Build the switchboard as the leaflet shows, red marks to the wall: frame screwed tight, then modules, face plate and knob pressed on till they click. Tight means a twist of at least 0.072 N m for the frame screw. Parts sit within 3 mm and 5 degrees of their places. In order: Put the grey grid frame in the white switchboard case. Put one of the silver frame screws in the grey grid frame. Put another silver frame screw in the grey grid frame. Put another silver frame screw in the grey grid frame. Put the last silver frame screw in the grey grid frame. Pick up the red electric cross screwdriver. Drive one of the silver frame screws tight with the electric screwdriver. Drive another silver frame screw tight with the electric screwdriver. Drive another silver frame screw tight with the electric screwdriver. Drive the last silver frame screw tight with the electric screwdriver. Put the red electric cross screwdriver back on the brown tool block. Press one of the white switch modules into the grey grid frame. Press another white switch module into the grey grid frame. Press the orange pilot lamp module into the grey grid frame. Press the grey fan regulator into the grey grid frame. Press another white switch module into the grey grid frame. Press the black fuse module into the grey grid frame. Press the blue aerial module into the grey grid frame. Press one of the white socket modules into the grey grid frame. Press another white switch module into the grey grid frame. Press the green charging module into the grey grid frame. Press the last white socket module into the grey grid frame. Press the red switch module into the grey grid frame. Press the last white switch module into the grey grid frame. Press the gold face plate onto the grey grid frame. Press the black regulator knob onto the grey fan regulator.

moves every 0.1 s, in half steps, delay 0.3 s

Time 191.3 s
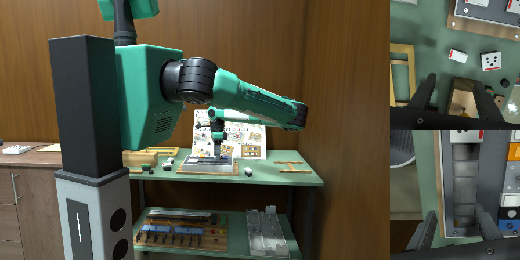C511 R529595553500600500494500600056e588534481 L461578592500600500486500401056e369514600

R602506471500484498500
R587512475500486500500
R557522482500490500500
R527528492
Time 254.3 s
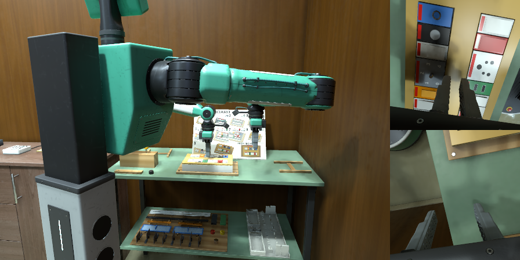C511 R565578541499600500514500599056e590513451 L512595569500600500485500401033e420520584

L376502473e397496524
L375504471498498500500e397496517
L375504471e396496512
L373502472e394494506
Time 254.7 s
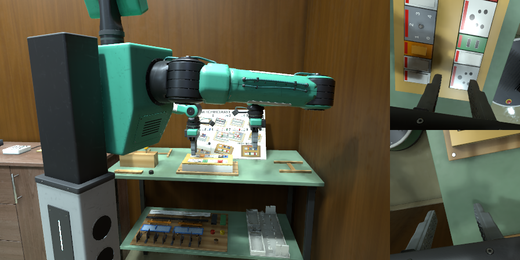C511 R565578541500600500514500599056e590513451 L489593565500600501485501401040e399518590

L373502472
L377504471
L393520475
L415536480
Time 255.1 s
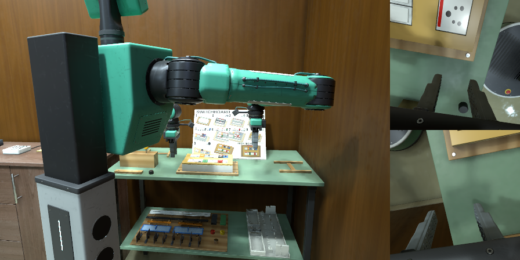C511 R565578541499600500514500599056e590513451 L464594559501600500486500401040e376517592

L448540488
L476536494
L495522497
hold
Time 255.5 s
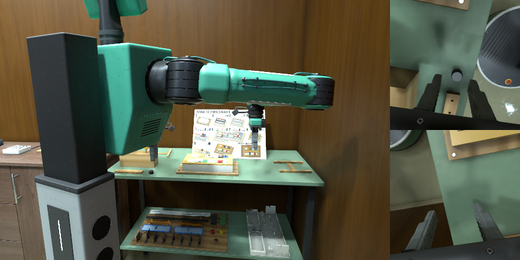C511 R565578541500600500514500599056e590513451 L444599555501600500486500401040e360520589

hold
L498498500
L498502500
L498520499
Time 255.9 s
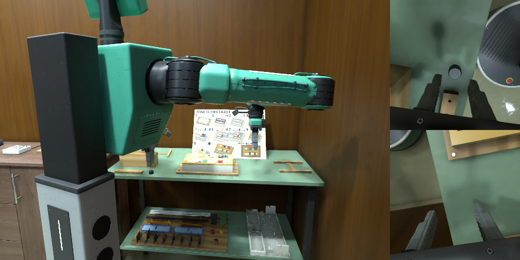C511 R565578541500600500514500599056e590513451 L442603555500600500486500401040e360521589

L499540496
L500546498e514524497
L500540498e512516499
L500524498
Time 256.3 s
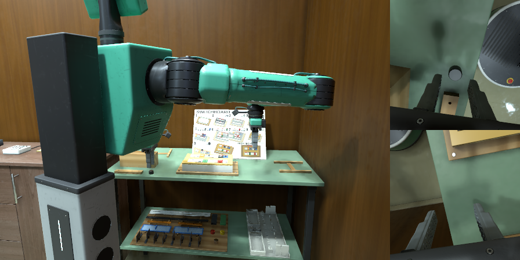C511 R565578541500600500514500599056e590513451 L442607555500600500486500401040e361524589

hold
hold
hold
L498498500500500500469
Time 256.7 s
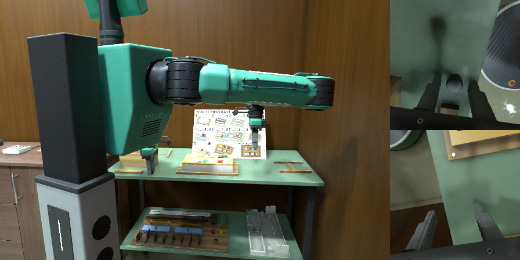C511 R565578541500600500514500599056e590513451 L443613554500600500486500401040e362526589

hold
hold
hold
L498488499
L498466499
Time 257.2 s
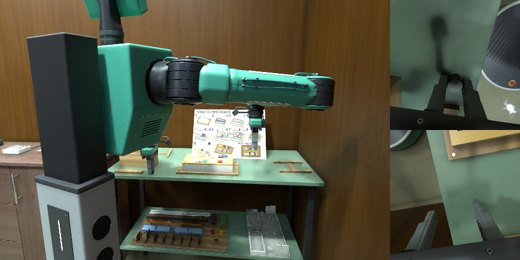C511 R565578541500600500514500599056e590513451 L443613555500600500486500401023e362526589

L504438499
L513414501
L536414512
L569432522
L600458531e593476516
